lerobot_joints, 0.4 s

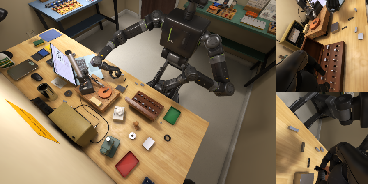R joints 59 40 -55 55 -69 106 24, 478 -263 850, 17 55 -82, -93 36 6, 0, tips 17 35 106, 19 55 108, 6 44 66, -10 42 58, -22 41 53. L joints 38 47 -37 130 58 -78 4, 393 136 935, 10 3 -99, -60 80 -4, 9, tips 15 -30 125, 15 -64 125, 6 -44 74, -9 -40 66, -21 -39 60. Torso joints 297. Base. Camera 943 254 1712, -45 -30 -84, -60 80 4
{"right_j1.pos": 59.2, "right_j2.pos": 40.1, "right_j3.pos": -54.8, "right_j4.pos": 54.7, "right_j5.pos": -69.1, "right_j6.pos": 106.4, "right_j7.pos": 23.5, "right_grip.pos": 0, "right_thumb_x.pos": 17.1, "right_thumb_y.pos": 35.4, "right_thumb_z.pos": 106.4, "right_index_x.pos": 18.9, "right_index_y.pos": 55.1, "right_index_z.pos": 108.0, "right_middle_x.pos": 6.5, "right_middle_y.pos": 44.5, "right_middle_z.pos": 65.7, "right_ring_x.pos": -10.3, "right_ring_y.pos": 41.8, "right_ring_z.pos": 58.1, "right_little_x.pos": -21.7, "right_little_y.pos": 40.9, "right_little_z.pos": 52.9, "left_j1.pos": 38.5, "left_j2.pos": 47.0, "left_j3.pos": -36.9, "left_j4.pos": 129.8, "left_j5.pos": 57.8, "left_j6.pos": -77.9, "left_j7.pos": 4.5, "left_grip.pos": 9, "left_thumb_x.pos": 15.0, "left_thumb_y.pos": -30.1, "left_thumb_z.pos": 124.7, "left_index_x.pos": 15.3, "left_index_y.pos": -63.6, "left_index_z.pos": 125.3, "left_middle_x.pos": 6.1, "left_middle_y.pos": -43.6, "left_middle_z.pos": 74.1, "left_ring_x.pos": -9.5, "left_ring_y.pos": -40.2, "left_ring_z.pos": 66.2, "left_little_x.pos": -21.2, "left_little_y.pos": -39.2, "left_little_z.pos": 59.6, "t1.pos": 297.4, "forward.pos": 0.0, "left.pos": 0.0, "turn_left.pos": 0.0}

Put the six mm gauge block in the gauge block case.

{"right_j1.pos": 55.4, "right_j2.pos": 47.5, "right_j3.pos": -53.3, "right_j4.pos": 77.7, "right_j5.pos": -72.3, "right_j6.pos": 99.3, "right_j7.pos": 20.0, "right_grip.pos": 0, "right_thumb_x.pos": 18.1, "right_thumb_y.pos": 42.4, "right_thumb_z.pos": 103.4, "right_index_x.pos": 20.0, "right_index_y.pos": 49.1, "right_index_z.pos": 105.0, "right_middle_x.pos": 6.5, "right_middle_y.pos": 45.4, "right_middle_z.pos": 62.8, "right_ring_x.pos": -10.3, "right_ring_y.pos": 42.8, "right_ring_z.pos": 56.1, "right_little_x.pos": -21.5, "right_little_y.pos": 41.9, "right_little_z.pos": 51.4, "left_j1.pos": 46.5, "left_j2.pos": 42.3, "left_j3.pos": -40.0, "left_j4.pos": 126.0, "left_j5.pos": 68.0, "left_j6.pos": -79.6, "left_j7.pos": -11.7, "left_grip.pos": 9, "left_thumb_x.pos": 15.1, "left_thumb_y.pos": -29.8, "left_thumb_z.pos": 124.7, "left_index_x.pos": 15.1, "left_index_y.pos": -63.7, "left_index_z.pos": 125.3, "left_middle_x.pos": 5.9, "left_middle_y.pos": -43.6, "left_middle_z.pos": 74.4, "left_ring_x.pos": -9.5, "left_ring_y.pos": -40.2, "left_ring_z.pos": 66.0, "left_little_x.pos": -21.0, "left_little_y.pos": -39.0, "left_little_z.pos": 59.9, "t1.pos": 297.4, "forward.pos": 0.2, "left.pos": 0.1, "turn_left.pos": 0.0}
